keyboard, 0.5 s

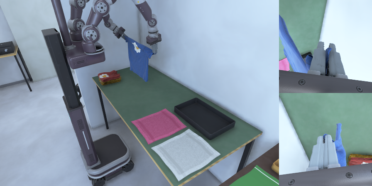R 81 409 1242, 6 97 23, -85 17 -49, 2. L -136 416 1640, 70 72 1, 66 -65 38, 9. Base. Camera 1629, -4 52 85, 100 7 0

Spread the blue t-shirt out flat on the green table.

R> d4 f2 w1 x2 L> d4 f2 w1 x3 B 80 -33 -0.2
